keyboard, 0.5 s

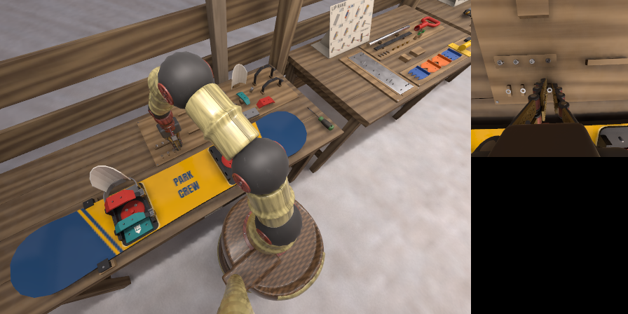R -299 843 528, 0 100 1, 85 0 53, 11. Base. Camera 867, 0 88 48, 100 0 0

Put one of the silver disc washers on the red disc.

> a1 r10 w1 x11
